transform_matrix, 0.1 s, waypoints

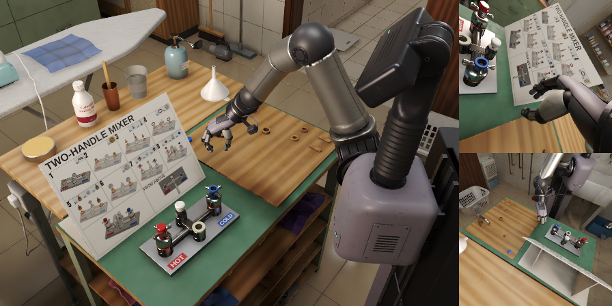R 425 -323 160, 0 1 -100, 100 8 0, 29, tips 12 19 104, 20 60 105, 5 60 105, -8 34 56. Base. Camera 302 625 1000, 7 -74 -67, -100 -9 -1
matrix: -0.084 0.996 0.002 0.425 0.996 0.084 0.009 -0.323 0.009 0.003 -1.000 0.160; gripper: 0.029; thumb: 0.012 0.019 0.104; index: 0.020 0.060 0.105; middle: 0.005 0.060 0.105; ring: -0.008 0.034 0.056
base: 0.000 0.000 0.000

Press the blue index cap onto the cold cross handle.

matrix: -0.053 0.999 -0.005 0.460 0.999 0.052 0.000 -0.413 0.000 -0.005 -1.000 0.142; ring: -0.008 0.035 0.054
